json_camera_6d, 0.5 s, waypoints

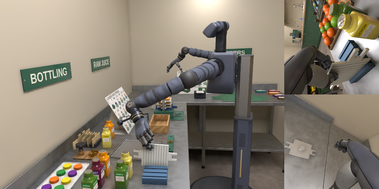R 311 -216 2128, 7 98 20, -88 -4 47, 96, tips 15 -24 116, 21 118 117, 4 118 118, -12 118 115, -28 115 94. L 41 249 1062, 60 79 8, 15 -21 97, 0, tips 17 -38 124, 24 -53 125, 8 -53 125, -10 -41 57, -22 -41 52. Base. Camera 1414, -5 -98 -21
{"right": {"position": [0.311, -0.216, 2.128], "rotation": [-0.463, 0.211, -0.861, -0.884, -0.036, 0.466], "gripper": 0.096, "thumb": [0.015, -0.024, 0.116], "index": [0.021, 0.118, 0.117], "middle": [0.004, 0.118, 0.118], "ring": [-0.012, 0.118, 0.115], "little": [-0.028, 0.115, 0.094]}, "left": {"position": [0.041, 0.249, 1.062], "rotation": [-0.784, 0.571, 0.244, 0.148, -0.211, 0.966], "gripper": 0.000, "thumb": [0.017, -0.038, 0.124], "index": [0.024, -0.053, 0.125], "middle": [0.008, -0.053, 0.125], "ring": [-0.010, -0.041, 0.057], "little": [-0.022, -0.041, 0.052]}, "base": [0.000, 0.000, 0.000]}

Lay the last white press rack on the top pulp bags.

{"right": {"position": [0.302, -0.184, 2.011], "rotation": [-0.630, 0.285, -0.722, -0.701, 0.191, 0.687], "gripper": 0.096, "thumb": [0.015, -0.024, 0.116], "index": [0.021, 0.118, 0.117], "middle": [0.004, 0.118, 0.118], "ring": [-0.012, 0.118, 0.115], "little": [-0.028, 0.115, 0.094]}, "left": {"position": [0.033, 0.150, 1.041], "rotation": [-0.783, 0.562, 0.266, 0.174, -0.212, 0.962], "gripper": 0.000, "thumb": [0.018, -0.070, 0.108], "index": [0.020, -0.038, 0.118], "middle": [0.005, -0.038, 0.115], "ring": [-0.011, -0.042, 0.056], "little": [-0.021, -0.041, 0.052]}, "base": [0.000, 0.000, 0.000]}
